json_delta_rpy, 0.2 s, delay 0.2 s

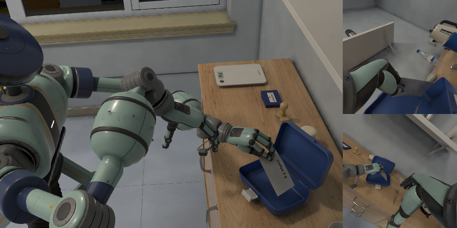R 507 -159 332, 0 0 -100, 100 0 0, 96, tips 15 -12 123, 21 106 124, 4 106 125, -13 107 122. L 747 -18 139, 77 -26 -58, -39 52 -76, 0, tips 15 -40 124, 21 -50 126, 4 -51 126, -12 -47 122. Camera 490 -932 994, -2 81 -59, 100 -2 -6

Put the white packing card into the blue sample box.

{"left": {"position": {"x": 1.9, "y": 0.5, "z": -21.6}, "rotation": {"roll": -0.2, "pitch": -0.2, "yaw": 0.2}}}
